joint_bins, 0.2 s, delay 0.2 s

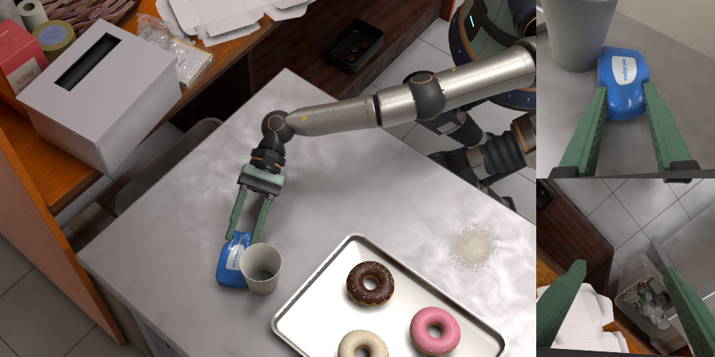R joints 137 19 -98 86 -46 101 -111, 358 -54 198, 0 0 -100, 0 100 0, 80. L joints 91 21 -119 24 47 -64 -68, 702 528 24, 38 84 -37, 90 -26 34, 35. Torso joints 125. Camera 644 1178 1225, 0 -55 -84, -100 6 -4

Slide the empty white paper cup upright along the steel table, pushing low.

128 128 128 128 128 128 128 255 129 129 128 131 127 134 127 110 128
